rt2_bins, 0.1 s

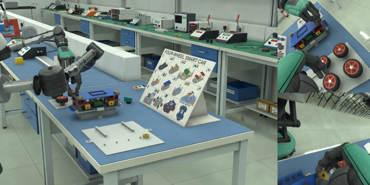R 521 -61 112, -3 3 -100, -64 76 5, 10, tips 15 34 124, 26 54 123, 5 63 126, -10 41 57, -22 41 52. L 568 232 137, 0 0 -100, 0 100 0, 31, tips 15 -23 124, 24 -70 125, 6 -70 125, -10 -40 66, -22 -39 60. Base. Camera 13 -1728 583, 43 86 -27, 89 -45 -1

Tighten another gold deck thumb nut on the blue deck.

0 128 128 128 128 128 116 255 128 128 128 128 128 128 128 128 128 128 128 128 128 129 127 128 128 128 128 128 128 172 128 128 128 128 128 128 128 128 128 128 128 128 128 128 128 128 128 128
